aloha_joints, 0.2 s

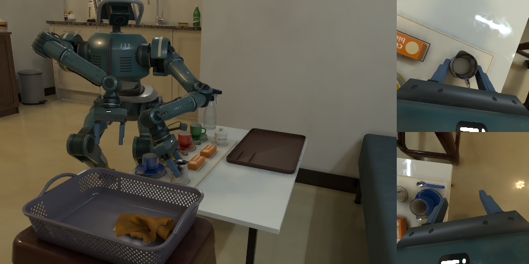R joints 102 -6 -118 81 -93 62 89, 489 86 122, 33 0 -94, 0 -100 0, 74. L joints 59 38 -69 77 40 -98 -65, 542 350 47, 8 49 -87, 99 -17 -1, 58. Torso joints 14. Base. Camera 1620 446 543, -95 -3 -31, -4 100 4
[1.026, 0.667, -1.211, 1.340, 0.699, -1.708, -1.139, 0.53, 1.784, -0.108, -2.064, 1.406, -1.625, 1.079, 1.556, 0.68, 0.014, 0.000, 0.000, 0.000]

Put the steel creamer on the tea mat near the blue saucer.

[1.027, 0.668, -1.210, 1.341, 0.701, -1.709, -1.139, 0.58, 1.784, -0.108, -2.064, 1.406, -1.625, 1.079, 1.556, 0.68, 0.014, 0.000, 0.000, 0.000]
